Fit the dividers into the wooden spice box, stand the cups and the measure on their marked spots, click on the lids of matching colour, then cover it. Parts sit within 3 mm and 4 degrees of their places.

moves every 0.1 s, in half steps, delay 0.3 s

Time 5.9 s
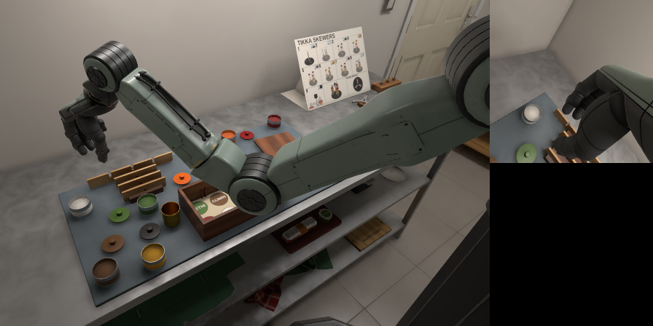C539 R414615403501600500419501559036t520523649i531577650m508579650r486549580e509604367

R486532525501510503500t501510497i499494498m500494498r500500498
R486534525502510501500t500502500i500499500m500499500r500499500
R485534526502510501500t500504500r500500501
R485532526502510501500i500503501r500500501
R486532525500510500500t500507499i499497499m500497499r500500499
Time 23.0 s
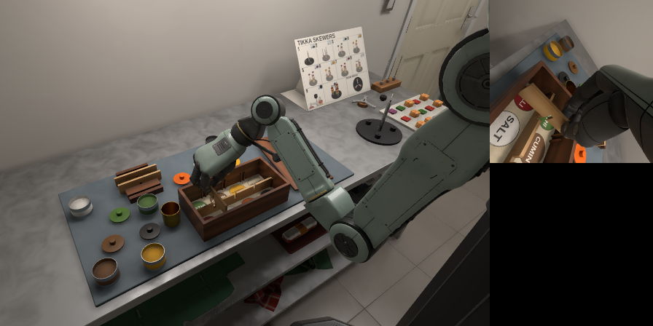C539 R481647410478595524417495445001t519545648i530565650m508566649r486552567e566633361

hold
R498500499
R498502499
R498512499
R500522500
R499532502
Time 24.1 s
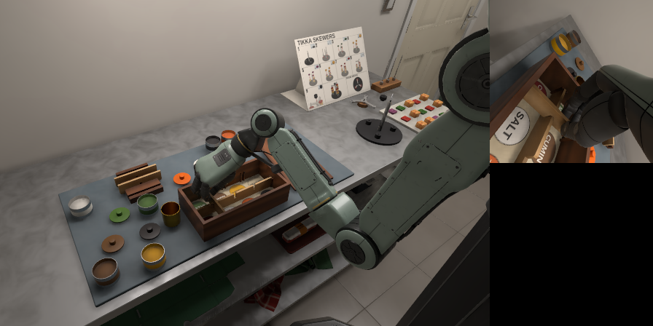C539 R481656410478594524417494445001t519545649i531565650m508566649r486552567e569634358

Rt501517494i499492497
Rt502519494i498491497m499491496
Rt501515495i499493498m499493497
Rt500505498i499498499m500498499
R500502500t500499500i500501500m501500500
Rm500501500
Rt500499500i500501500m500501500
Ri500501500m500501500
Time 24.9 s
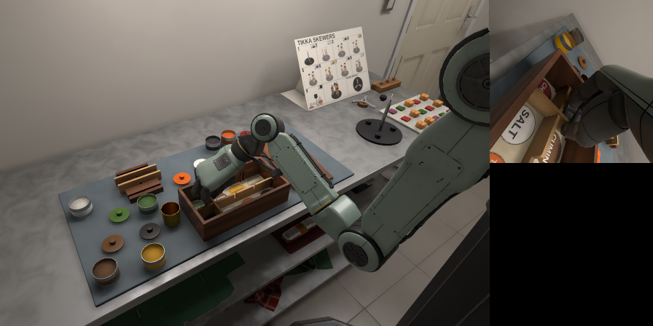C539 R481658410477594525417494445002t519545649i531565650m508566649r486552567e570634356

R500498500t500497500i500503500m500503500
R500488500t500496500i500505500m500504500
R497472501500502500500
R487452506500512500500t501499500r500498505
R472438510500524500500m500501500r500496508
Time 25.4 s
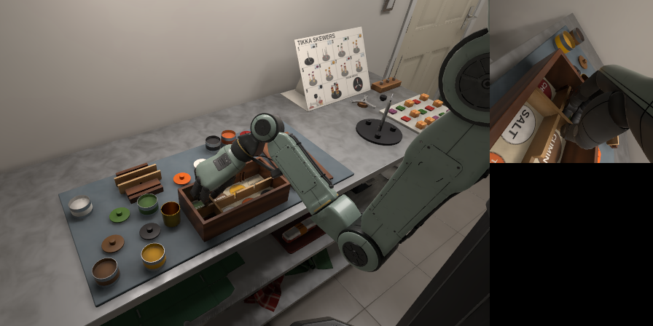C539 R481658410478594525417494445007t519542649i531568650m508569650r486552567e570634356

R453446517501540498500m500501500r500497508
R437464524501556498500r500499507
R430480526501562498500r500500505
R429490528503562499500
R429496528503562499500
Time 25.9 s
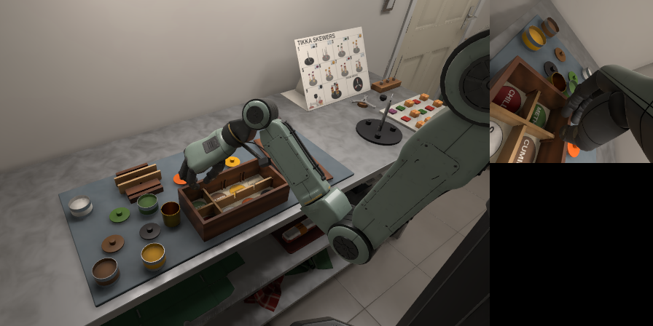C539 R474645414485594529406496467013t519540649i531571650m508572650r487548575e565633360

R429502528503562499500
R429506528503562499500i500501500
R431510529501560498500
R434514529501558498500
R437516528503556499500
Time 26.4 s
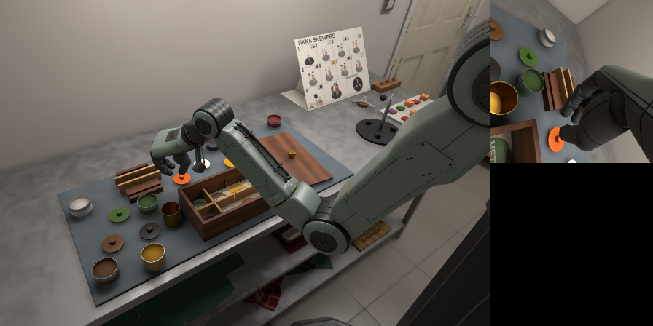C539 R455643422507594532404498526013t520540649i531572650m508572650r487549579e550629363

R443518525501550498500
R450522522501544498500
R458524521501538498500
R470524514501526498500
R483520508502516501500
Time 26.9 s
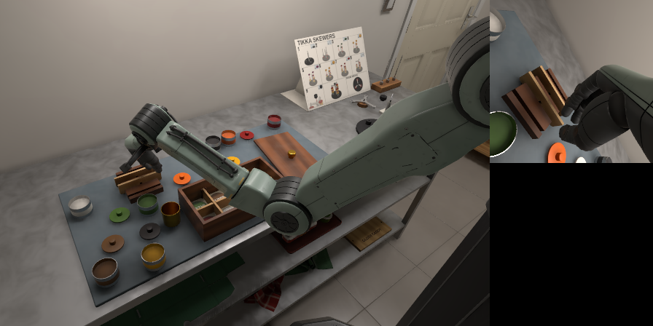C539 R440647429523594524427500569013t520540649i531572650m508572650r487549579e528619367

R495512504
R499504502
R502502501500500500500
hold
R500502500
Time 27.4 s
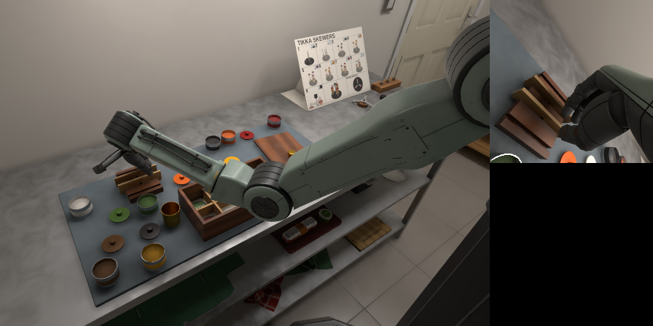C539 R433652432528594519444500583013t520540649i531572650m508572650r487549579e517611369

R500510500
R500518500
R502522501
R502522501
R500520500
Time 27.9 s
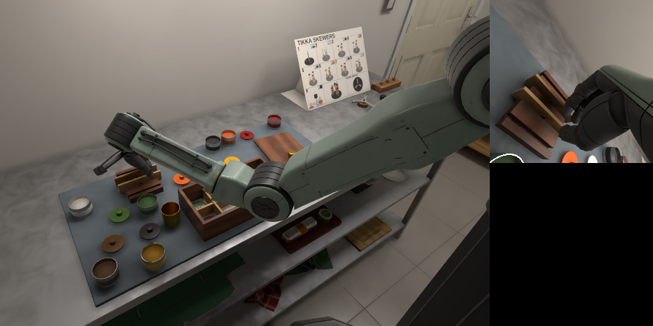C539 R433654432529594519445500583013t520540649i531572650m508572650r487549579e517611369

R500516500
R501512498
Rt500502500i501500500m500498500
Rt500505500i500497501m500496501
Rt500505500
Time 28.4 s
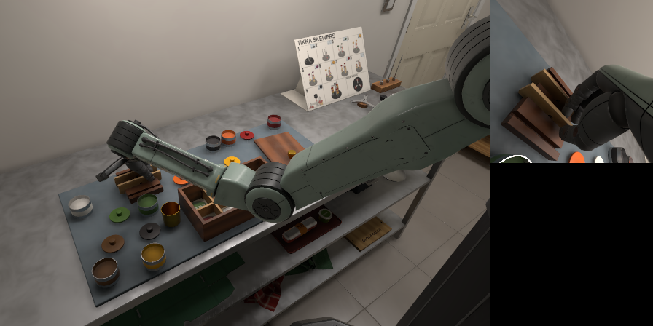C539 R433658432528594519444499583012t520540649i530571649m508572649r487549579e518611368

Rt500505500i500497501m500496500
Rt500505500i500495500m500495500
Rt500501499i500499499m500499499
Rt501509497i499495498m500496498r500500499
Rt502518493i498493496m500493496r500500496
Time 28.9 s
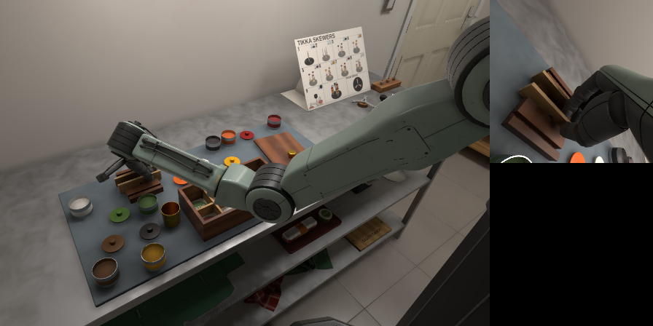C539 R433658432528594520444499583004t520544649i530567651m508567650r487549579e518611368

R503504499t502523491i498490496m500491496
R501494498t502521492r500500496
R503476499r500500497
R511448498500492500500t502517494i499492497m499492496r500500497
R526432493500482500500t501514495i499493497m499494497r500501497
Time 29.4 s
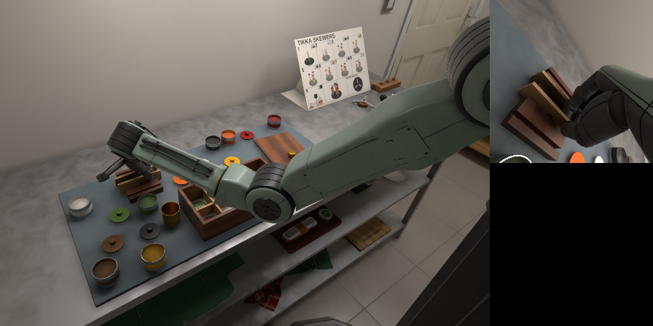C539 R433658432528594520444499583001t520546648i530566650m509566649r487549576e518611368

R544444491499472502500m499493497r500501497
R554464490499464502500t502517494i498492497m499492496r500501497
R557476489498460499500t502520492i498490496m499490495r500501497
R565480487498454499500r500501497
R575484484499448502500r500501498
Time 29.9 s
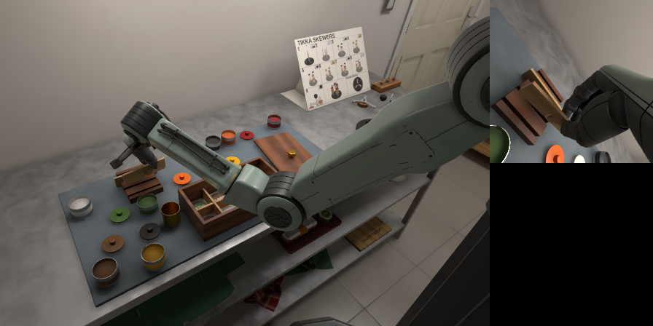C539 R440645431524594524431499573001t520546648i531566649m509566649r486550571e524616368

R585488483499442502500r500501499
R589490484497438501500
R591492485497438501500
R591496485497436501500
R589500484496436500500
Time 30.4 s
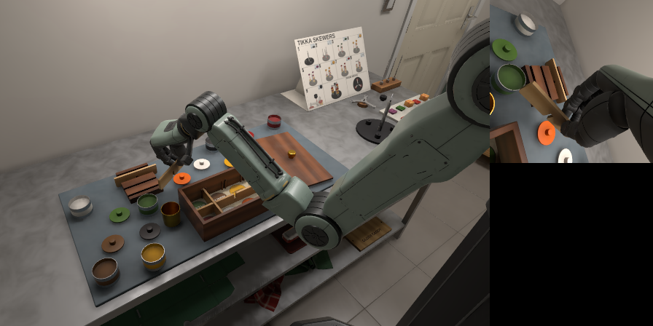C539 R460640427508594532405498531000t520547648i531566649m509566649r486551568e546628365

R591502485496436500500
R587502487496440500500
R581504488496444500500
R560504491496456500500
R539504494497470498500
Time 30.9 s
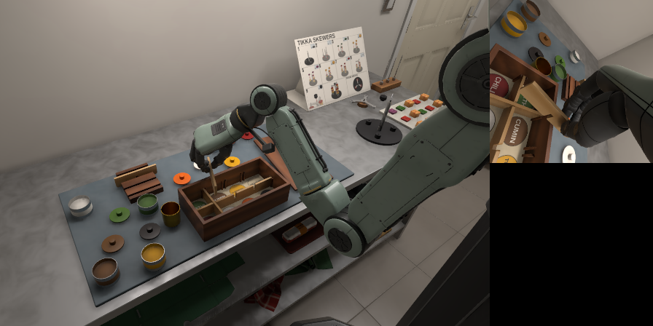C539 R484639422488595529404496471000t520547648i531566649m509566649r486551568e563632364

R521502497498484496500
hold
Rt502516494i498492497m498492496
Rt502513496i498493498m499493497
R500500500498500499500
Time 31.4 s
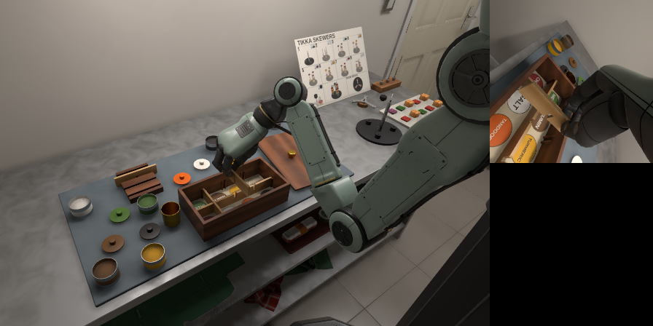C539 R496640420480595523417496444000t520547648i531566649m509566649r486551568e567632366

R502504501497500501500
R503508502497500505500t502514495m499494497
R501512503498500506500
R501514503
R499516502
